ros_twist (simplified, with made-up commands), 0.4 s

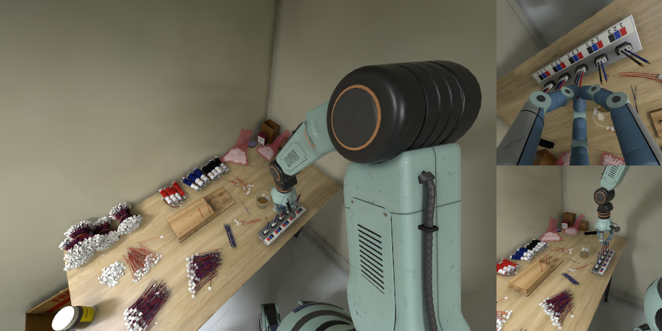R 390 48 135, -1 -13 -99, 38 92 -12, 0, tips 0 -8 147, 5 4 146, -5 4 146. Base. Camera 49 206 796, 65 -3 -76, -5 -100 0

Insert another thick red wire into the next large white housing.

twist: {linear: {x: 0.000, y: -0.001, z: -0.002}, angular: {x: 0.00, y: 0.00, z: 0.00}}
gripper: {position: 0.005}
thumb: {thumb_x: 0.000, thumb_y: -0.022, thumb_z: 0.006}
index: {index_x: 0.027, index_y: 0.015, index_z: 0.011}
middle: {middle_x: -0.027, middle_y: 0.013, middle_z: 0.010}
cmd_vel: {linear: {x: 0.000, y: 0.000}, angular: {z: 0.000}}
